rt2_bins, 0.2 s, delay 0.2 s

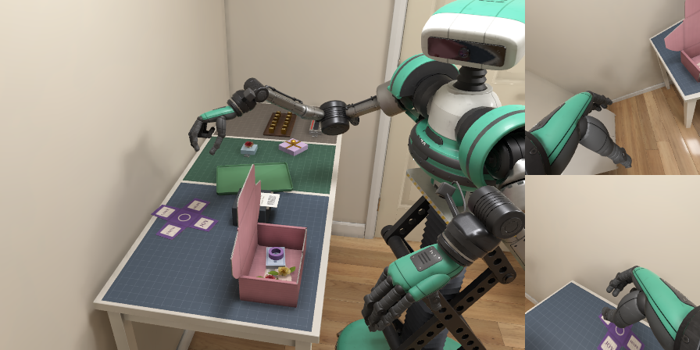R 663 -180 307, 30 40 -87, 95 -16 26, 28, tips 15 25 125, 24 68 125, 7 68 126, -10 40 66, -21 39 60. L 358 476 317, 0 0 -100, -100 0 0, 96, tips 15 12 123, 21 -106 124, 4 -106 125, -13 -107 122, -28 -104 102. Base. Camera 652 959 888, -11 -85 -51, -99 14 -2

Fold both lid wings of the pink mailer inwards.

0 128 128 128 128 128 128 181 128 128 128 128 128 128 128 128 128 128 128 128 128 128 128 128 128 128 128 128 128 0 128 128 128 128 128 128 128 128 128 128 128 128 128 128 128 122 142 122
